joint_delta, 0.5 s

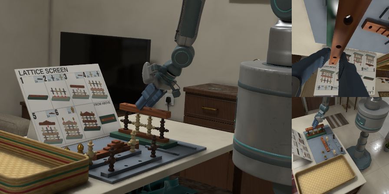R joints 29 61 104 -50 -27 33, 630 -236 1007, 61 5 -79, 11 98 16, 29. Torso joints 471. Base. Camera -258 1245 1329, 50 -85 -17, -86 -51 5

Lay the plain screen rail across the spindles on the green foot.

R497500501506500496471 B500500500
